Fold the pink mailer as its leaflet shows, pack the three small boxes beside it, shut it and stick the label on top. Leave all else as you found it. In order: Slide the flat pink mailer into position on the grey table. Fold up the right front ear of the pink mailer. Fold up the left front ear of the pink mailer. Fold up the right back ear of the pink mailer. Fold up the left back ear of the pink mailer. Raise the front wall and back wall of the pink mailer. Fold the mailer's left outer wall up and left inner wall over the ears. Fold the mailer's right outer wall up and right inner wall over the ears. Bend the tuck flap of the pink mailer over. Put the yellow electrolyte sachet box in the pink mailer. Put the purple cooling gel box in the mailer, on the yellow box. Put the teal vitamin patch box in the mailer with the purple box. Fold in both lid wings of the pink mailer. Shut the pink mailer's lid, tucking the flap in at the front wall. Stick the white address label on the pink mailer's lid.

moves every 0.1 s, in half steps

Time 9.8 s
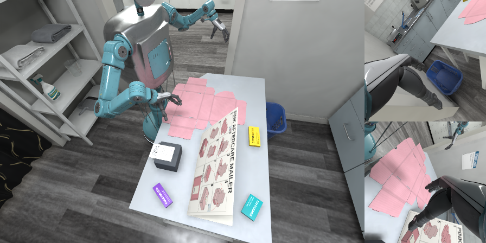C554 R476664389541586471553504585096t515488623i521606624m504606625e389660394 L560669561500600500414500552096t515512623i521394624m504394625e493660612

B502509500
hold
hold
hold
hold
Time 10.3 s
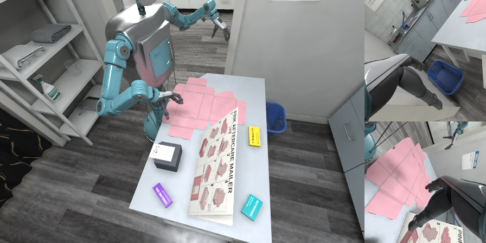C554 R477665390541586471553503585096t515488623i521606624m504606625e391660395 L561669562500600500414500552096t515512623i521394624m504394625e494660614

hold
hold
hold
E487500
E462500
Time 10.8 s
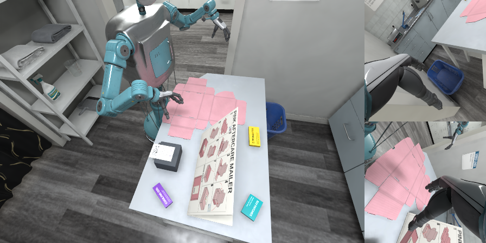C554 R477664390541586471553503585096t515488623i521606624m504606625e391660396 L561669562500600500414500552096t515512623i521394624m504394625e494660614

E428500
E397500
E375500
E366501
E371501
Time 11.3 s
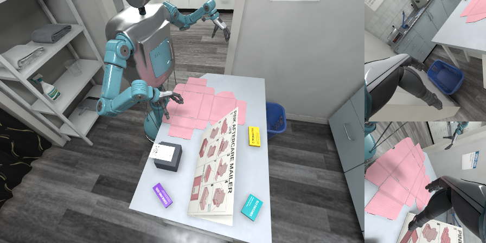C554 R477665390541586471553503585096t515488623i521606624m504606625e391660396 L561669562500600500414500552096t515512623i521394624m504394625e495660614

E389500
E419500
E454500
hold
hold
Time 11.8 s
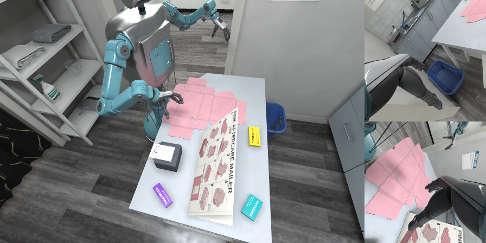C554 R477664390541586471553503585096t515488623i521606624m504606625e391660396 L561669562500600500414500552096t515512623i521394624m504394625e494660614

hold
hold
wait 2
R485540481t500504501i500497501m500496500 L481514460500518497500t500497501i500503501m500504500
R471578464t500509501i500491501m500490500 L461528419503536494500t500491501i500509501m500509500
R466594455t500511501i500489501m500488500 L452532401503546492500t500489501i500511501m500512500
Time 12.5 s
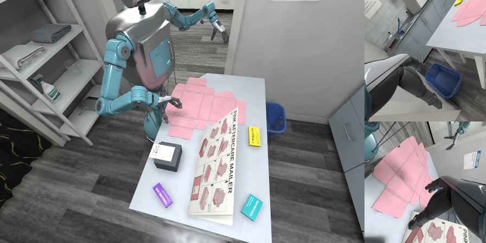C554 R475673387541586471553503585095t515492624i521602625m504603625e387662399 L557672554502600501422501562096t515509624i521398625m504397625e495661613

R465594455t500513500i500488500m500488500 L454530403503550492500t500489500i500512500m500512500
R470598463t500512500i500489500m500488500 L455530404503554492500t500489500i500511500m500512500
R475594471t500512500i500489500m500488500 L456528409503554492500t500488500i500511500m500512500
R486560483t500514500i500488500m500488500 L456528411503554492500t500487500i500512500m500512500e537502478
Rt500512500i500489500m500488500 L459528414502554493500t500488500i500511500m500512500e540508470
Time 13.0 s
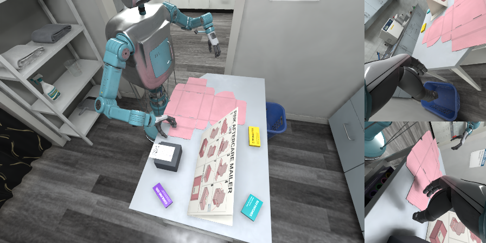C554 R467696378541586471553503585058t515510624i521584626m504584625e381668408 L545680529511599502460503592059t515491624i521416626m504416625e502660610

Rt500504500i500498500m500499500 L462526417502554493500t500497500i500502500m500501500e540514461
Rt501515498i500491499m500495499 L462526420502554490500t501486498i500509499m500505499e541518453
Rt500501500i500497500m500497500 L465526423502554490500t500499500i500503500m500503500e535524447
R500500500t500507499i500493499m500495499 L466528427503554492500t500497500
Rt501517496i500486497m500491498 L467530431502554493500t500491499i500508499m500505500
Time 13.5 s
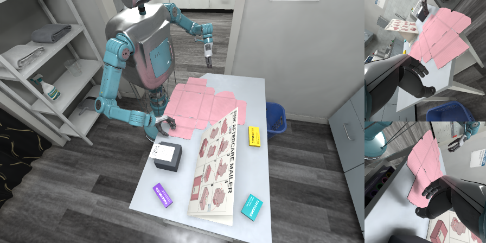C554 R467696378541586471553503585038t516521624i521574625m504576625e381668408 L535687508519598497510501600041t516481624i521425625m504424625e513665596

Rt499497500i500501500m500499500 L469532436502552493500t499500500i500499500m500501500
Rm500501501 L471536441503552492500i500499500
L475538451503550492500
Rt500494501 L486524471501532496500m500499500
Rm500501500 Lt500501500
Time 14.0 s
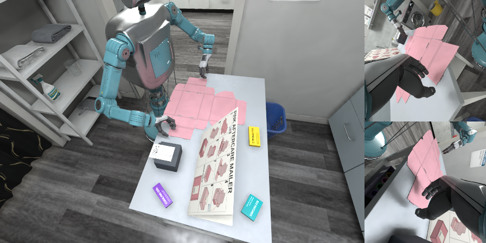C554 R468696378541586471553503585040t515519624i521575625m504575625e381668408 L529696494523597491551496586040t515481624i521425625m504425625e518669583

L500500500
hold
R500504500 L500504500
R499520501 L500520500
R499534501 L501534501
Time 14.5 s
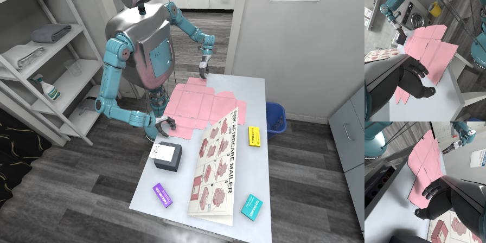C554 R467698378541586471553503585042t515518624i521575625m504575625e381668408 L529698493522597491551497586041t515481624i521425625m504425625e517670583

R499532501 L501532501
R500522500 L500522500
R500512500 L499512499
hold
Li500499500
hold
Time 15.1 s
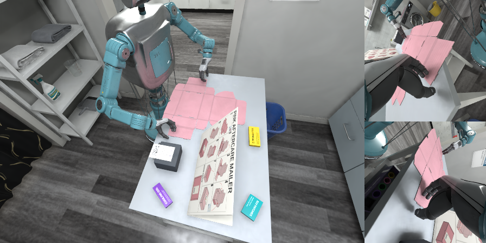C554 R467702378541586471553503585041t515518624i521575625m504575625e381670410 L529703494522597490551497586040t515481624i521426625m504425625e515671584

hold
R499506499 L501504501
R500506500i501501501 L501506501i500498500
R504508501 L507508502
R508508506 L516508502
R515510513 L530508505i500498501
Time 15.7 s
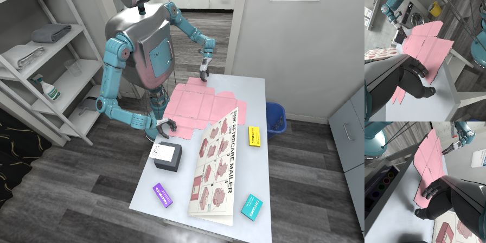C554 R468702379542586471553503585040t515518624i521571625m504575625e381670410 L530703494522597490551498586042t515481624i521424625m504425625e516670584

R521510519i501504501 L539510506
R525508523i501507501 L548510509i500501501
R528508526i502509501 L555510511
R529510527501500501500i502511501 L559510512
R528510529i502511501 L561510511i501504500
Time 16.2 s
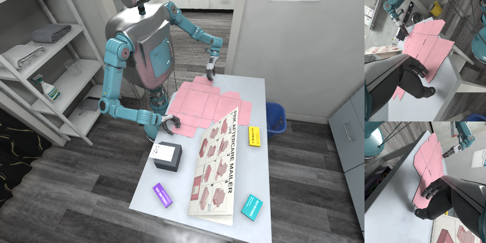C554 R474702385542586471553502585040t515518624i521571625m504575625e384672411 L543703496521597489551498586043t515481624i521421626m504425625e519668584

R528510529i502511501 L561510511i501506500
R529510527 L561510511
R529510530i502509501 L562510513i500507499
R529510530 L562510513i499508499
R526510530 L561510511i499509499
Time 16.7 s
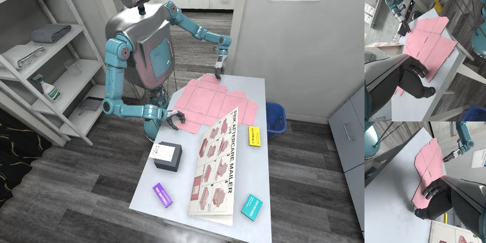C554 R481702393542586472553502585043t515518624i521577625m504575625e388674412 L558703498521597489551498586042t515481624i522423625m504425625e524665581

R526510530i502505501 L561510511i499508499
R528510532 L561510511
R528510532i501504501 L559510510
R528510532 L558510508
R526510530i501504501 L555510508
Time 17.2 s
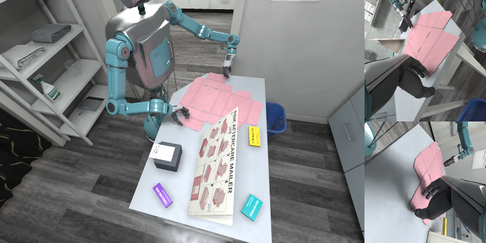C554 R488702401542586472553502585042t515518624i521576625m504575625e393677413 L572703500521597489551498586039t515481624i521428625m504425625e528662575

R524510525 L548510507i500501500
R518510519 L538510505i500500501
R511510512i502504501 L523510503
Li500499501
Li500499501
hold
R503510503 L507512502i500498500
